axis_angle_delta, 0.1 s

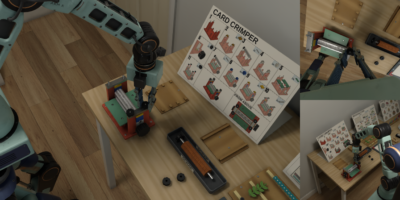R 474 -135 142, 1 0 -100, 58 -81 0, 24. Base. Camera 64 -766 1104, 35 51 -78, 83 -56 1

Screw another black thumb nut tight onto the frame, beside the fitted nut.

position: 0.2 0.0 0.0; rotation: 0.00 0.00 -1.00 29.0; gripper: 0.0
base: 0.0 0.0 0.0
